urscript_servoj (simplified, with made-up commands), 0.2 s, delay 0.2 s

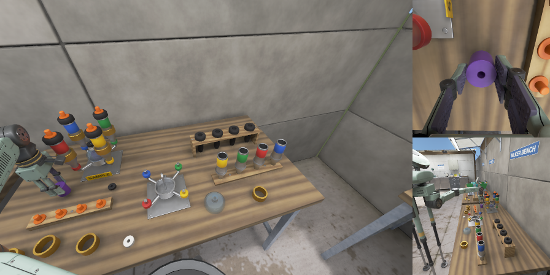R joints -68 94 93 57 85 89 102, 739 428 57, 1 0 -100, -100 0 -1, 40. Torso joints 618. Base. Head -17 40. Camera 238 -24 598, 73 -22 -64, -29 -96 0
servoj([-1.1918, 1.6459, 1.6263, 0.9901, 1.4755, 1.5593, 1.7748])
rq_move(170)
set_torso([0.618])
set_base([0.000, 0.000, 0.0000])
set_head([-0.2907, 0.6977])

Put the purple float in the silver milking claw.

servoj([-1.3618, 1.7244, 1.5624, 1.2999, 1.4270, 1.6100, 1.8249])
rq_move(180)
set_base([0.000, 0.000, 0.0001])
